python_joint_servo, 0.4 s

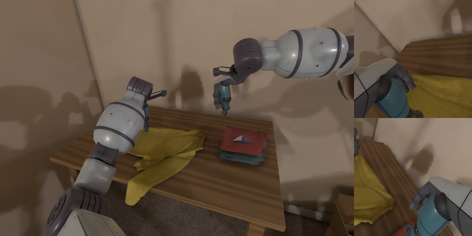R joints 144 46 -97 115 67 -81 79, 759 -126 213, 0 0 -100, 99 -13 0, 36, tips 21 30 153, 30 87 155, 6 86 154. L joints 96 28 -40 86 29 -91 41, 945 197 99, 1 1 -100, -98 -19 -1, 56, tips 22 -20 153, 30 -96 155, 6 -96 154. Torso joints 261. Base. Camera 139 238 551, 85 -23 -48, -29 -96 -5
right.servo_j([2.521, 0.800, -1.702, 2.009, 1.169, -1.415, 1.374])
right.gripper.move(0.036)
right.move_thumb(0.021, 0.030, 0.153)
right.move_index(0.030, 0.087, 0.155)
right.move_middle(0.006, 0.086, 0.154)
left.servo_j([1.681, 0.484, -0.701, 1.501, 0.509, -1.589, 0.720])
left.gripper.move(0.056)
left.move_thumb(0.022, -0.020, 0.153)
left.move_index(0.030, -0.096, 0.155)
left.move_middle(0.006, -0.096, 0.154)
torso.move(0.261)
base.move(0.000, 0.000, 0.000)

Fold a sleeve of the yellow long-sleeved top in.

right.servo_j([2.521, 0.800, -1.702, 2.009, 1.168, -1.415, 1.374])
right.gripper.move(0.037)
right.move_thumb(0.021, 0.029, 0.154)
right.move_middle(0.006, 0.087, 0.155)
left.servo_j([1.635, 0.586, -0.665, 1.628, 0.697, -1.535, 0.523])
left.move_thumb(0.022, -0.019, 0.153)
